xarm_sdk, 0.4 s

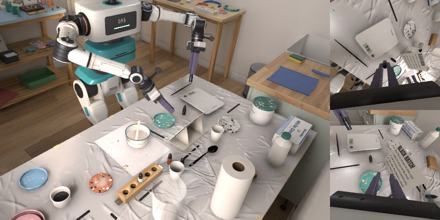R 585 -51 123, 34 55 -76, 90 -43 9, 34. L 482 225 186, 25 -34 -91, 86 -34 37, 14. Base. Camera 1276 -854 903, -54 60 -60, 70 71 8
right.set_servo_cartesian([585.3, -51.0, 123.4, 173.0, -39.9, 68.8])
right.set_gripper_position(227)
left.set_servo_cartesian([482.0, 225.3, 185.8, 157.9, 12.2, 63.5])
left.set_gripper_position(94)
base.move(0.0, 0.0, 0.0)

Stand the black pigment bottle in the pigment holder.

right.set_servo_cartesian([562.2, 39.2, 103.5, 178.1, -35.9, 78.3])
left.set_servo_cartesian([482.1, 225.3, 185.6, 157.8, 12.3, 63.5])
left.set_gripper_position(66)
